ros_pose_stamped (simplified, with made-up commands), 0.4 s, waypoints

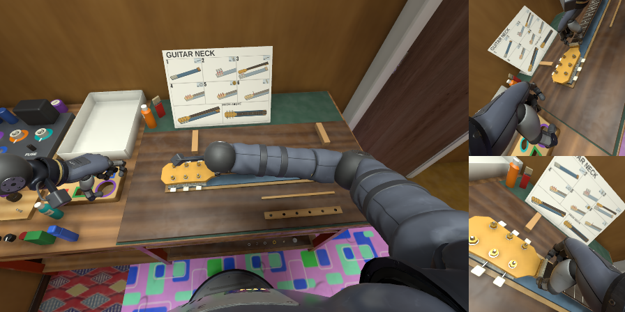R 493 -12 929, 0 1 -100, 100 -7 0, 25, tips 15 19 125, 15 74 126, 6 44 72, -10 41 63, -21 40 58. L 435 283 993, 0 1 -100, -77 63 1, 37, tips 15 -11 113, 15 -82 113, 7 -44 74, -10 -40 66, -22 -39 60. Base. Head -9 54. Camera 122 -11 1492, 58 -9 -81, -16 -99 0
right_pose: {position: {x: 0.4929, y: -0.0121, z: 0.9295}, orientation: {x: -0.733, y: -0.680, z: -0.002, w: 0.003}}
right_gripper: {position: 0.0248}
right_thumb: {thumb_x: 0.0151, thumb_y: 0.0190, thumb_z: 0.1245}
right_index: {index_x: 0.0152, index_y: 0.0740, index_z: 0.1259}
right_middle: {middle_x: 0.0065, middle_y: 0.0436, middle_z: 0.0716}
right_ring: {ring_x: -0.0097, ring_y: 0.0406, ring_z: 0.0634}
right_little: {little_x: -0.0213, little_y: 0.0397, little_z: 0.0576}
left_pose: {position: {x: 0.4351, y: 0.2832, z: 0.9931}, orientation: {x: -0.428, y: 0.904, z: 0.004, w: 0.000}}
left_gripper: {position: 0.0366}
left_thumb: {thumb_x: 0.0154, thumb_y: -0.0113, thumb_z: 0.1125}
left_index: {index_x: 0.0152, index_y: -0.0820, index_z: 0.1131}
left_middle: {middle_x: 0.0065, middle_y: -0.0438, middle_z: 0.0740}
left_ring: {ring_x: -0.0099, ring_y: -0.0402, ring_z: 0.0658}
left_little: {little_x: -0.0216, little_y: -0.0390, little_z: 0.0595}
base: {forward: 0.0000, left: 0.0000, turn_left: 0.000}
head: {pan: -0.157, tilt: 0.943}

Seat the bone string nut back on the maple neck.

right_pose: {position: {x: 0.4932, y: -0.0101, z: 0.9415}, orientation: {x: -0.734, y: -0.679, z: -0.006, w: 0.002}}
right_gripper: {position: 0.0098}
right_thumb: {thumb_x: 0.0160, thumb_y: 0.0294, thumb_z: 0.1230}
right_index: {index_x: 0.0162, index_y: 0.0619, index_z: 0.1239}
right_middle: {middle_x: 0.0065, middle_y: 0.0437, middle_z: 0.0688}
right_ring: {ring_x: -0.0097, ring_y: 0.0411, ring_z: 0.0609}
right_little: {little_x: -0.0213, little_y: 0.0397, little_z: 0.0556}
left_pose: {position: {x: 0.4346, y: 0.2832, z: 0.9934}, orientation: {x: -0.422, y: 0.907, z: 0.005, w: 0.000}}
left_gripper: {position: 0.0365}
left_thumb: {thumb_x: 0.0147, thumb_y: -0.0118, thumb_z: 0.1123}
left_index: {index_x: 0.0145, index_y: -0.0821, index_z: 0.1129}
left_middle: {middle_x: 0.0065, middle_y: -0.0434, middle_z: 0.0733}
left_ring: {ring_x: -0.0099, ring_y: -0.0402, ring_z: 0.0651}
left_little: {little_x: -0.0214, little_y: -0.0390, little_z: 0.0597}
base: {forward: 0.0000, left: 0.0000, turn_left: 0.001}
